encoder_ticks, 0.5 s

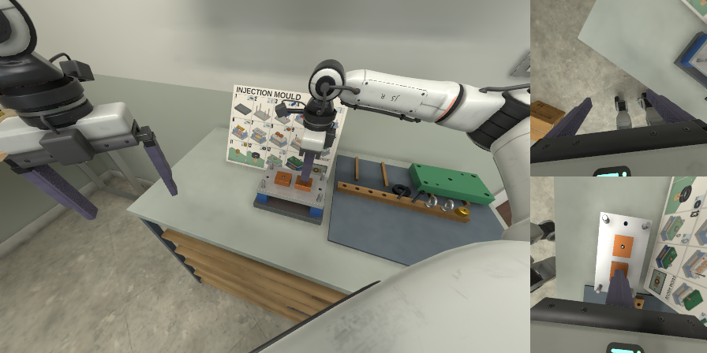R joints 94 59 -87 107 -86 95 0, 439 -287 123, 0 0 -100, 75 -67 0, 0. L joints 108 31 -87 98 107 -100 69, 436 115 223, 0 0 -100, 0 -100 0, 128. Torso joints 377. Base. Camera 145 -32 489, 65 -28 -70, -39 -92 0
3117,2721,1053,3271,1064,3128,2051,0,3271,2401,1061,3166,3264,913,2836,128,377,0,0,2048

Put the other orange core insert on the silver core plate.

3087,2724,1041,3270,1040,3099,2046,0,3270,2397,1060,3159,3263,912,2833,128,377,0,0,2048
